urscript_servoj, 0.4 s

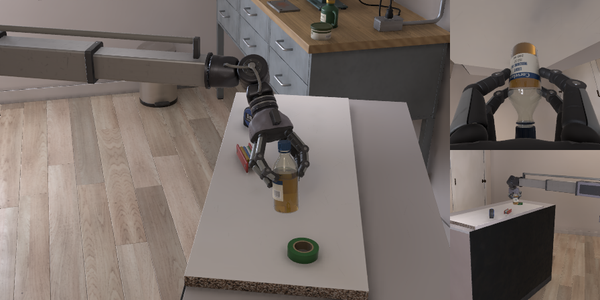R joints 70 228 244 -45 -67 -21, 262 -1037 126, -48 -59 -66, 78 -63 0, 43, tips 18 -29 146, 18 30 146, -18 28 146, -18 -29 146. Torso joints 861. Camera -840 -1549 818, 76 46 -46, 52 -86 1
servoj([1.2177, 0.228, 0.244, -0.7814, -1.1752, -0.3711])
rq_move(169)
set_thumb([0.018, -0.029, 0.146])
set_index([0.018, 0.030, 0.146])
set_middle([-0.018, 0.028, 0.146])
set_ring([-0.018, -0.029, 0.146])
set_torso([0.861])

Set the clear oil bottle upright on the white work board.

servoj([1.1966, 0.189, 0.205, -0.7535, -1.1878, -0.3804])
rq_move(199)
set_thumb([0.018, -0.016, 0.142])
set_index([0.018, 0.011, 0.140])
set_middle([-0.018, 0.010, 0.141])
set_ring([-0.018, -0.010, 0.141])
set_torso([0.863])
